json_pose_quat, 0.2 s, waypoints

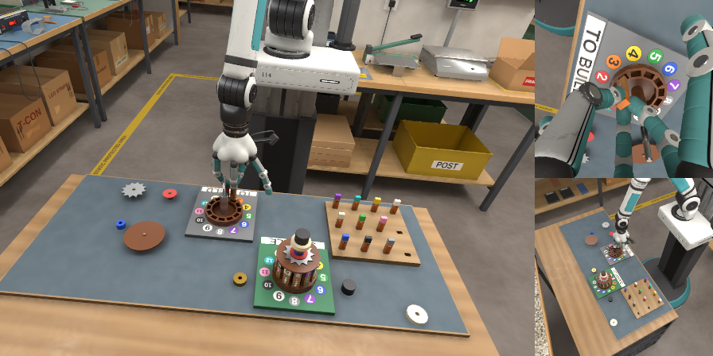R 431 -103 105, 0 0 -100, 86 -51 0, 6, tips 0 -11 146, 89 -29 145, 6 8 147, -7 9 146, -95 -31 143. Base. Camera 1102 -19 639, -80 0 -60, -6 99 8
{"arm": {"position": [0.431, -0.103, 0.105], "rotation": [0.001, 0.868, 0.496, 0.001], "gripper": 0.006, "thumb": [0.000, -0.011, 0.146], "index": [0.089, -0.029, 0.145], "middle": [0.006, 0.008, 0.147], "ring": [-0.007, 0.009, 0.146], "little": [-0.095, -0.031, 0.143]}, "base": [0.000, 0.000, 0.000]}

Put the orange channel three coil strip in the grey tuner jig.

{"arm": {"position": [0.432, -0.101, 0.102], "rotation": [0.001, 0.877, 0.481, 0.001], "gripper": 0.000, "thumb": [0.000, 0.001, 0.139], "index": [0.090, -0.029, 0.145], "middle": [0.000, -0.005, 0.139], "ring": [-0.003, 0.002, 0.141], "little": [-0.100, -0.032, 0.139]}}
